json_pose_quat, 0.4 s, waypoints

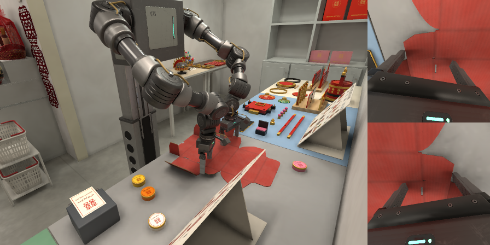R 438 -150 31, -1 -7 -100, 21 -97 6, 110. L 448 103 32, 0 7 -100, -29 -96 -6, 110. Base. Camera 771 -800 577, -51 75 -43, 84 55 -4
{"right": {"position": [0.438, -0.150, 0.031], "rotation": [0.033, 0.994, 0.107, -0.006], "gripper": 0.110}, "left": {"position": [0.448, 0.103, 0.032], "rotation": [0.033, -0.989, 0.144, 0.004], "gripper": 0.110}, "base": [0.000, 0.000, 0.000]}

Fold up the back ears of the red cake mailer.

{"right": {"position": [0.438, -0.146, 0.061], "rotation": [-0.128, 0.985, 0.110, 0.019]}, "left": {"position": [0.446, 0.099, 0.060], "rotation": [-0.129, -0.981, 0.147, -0.014]}, "base": [0.000, 0.000, 0.001]}
